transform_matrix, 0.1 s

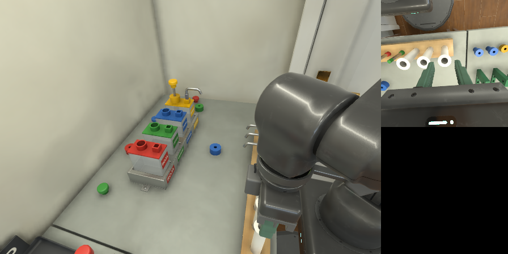R 293 167 164, 0 0 -100, -1 100 0, 41. Base. Camera 342 376 516, 29 -74 -61, -95 -32 -7
matrix: -1.000 -0.008 -0.002 0.293 -0.008 1.000 -0.001 0.167 0.002 -0.001 -1.000 0.164; gripper: 0.041
base: 0.000 0.000 0.000

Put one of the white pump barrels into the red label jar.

matrix: -1.000 -0.009 -0.004 0.294 -0.009 1.000 0.001 0.167 0.004 0.001 -1.000 0.164
